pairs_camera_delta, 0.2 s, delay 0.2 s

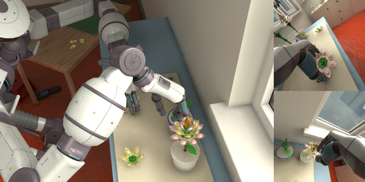R 105 70 1002, 7 69 72, 96 15 -24, 19, tips 21 39 153, 30 77 155, 5 78 155. L -33 49 1442, 13 69 71, -33 -65 68, 96, tips 21 -1 153, 30 -123 155, 6 -113 154. Camera 1100, -7 -69 -72

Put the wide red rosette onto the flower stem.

R: position x=+0 y=+0 z=+0 grip=+1 thumb thumb_x=+0 thumb_y=+0 thumb_z=-1 index index_x=+0 index_y=+0 index_z=+0 middle middle_x=+0 middle_y=+0 middle_z=+0 | L: position x=+2 y=-13 z=-17 rotation rx=-0.3 ry=+0.1 rz=+0.0 grip=-16 thumb thumb_x=+1 thumb_y=-7 thumb_z=+1 index index_x=-1 index_y=+3 index_z=+1 middle middle_x=+0 middle_y=+3 middle_z=+0
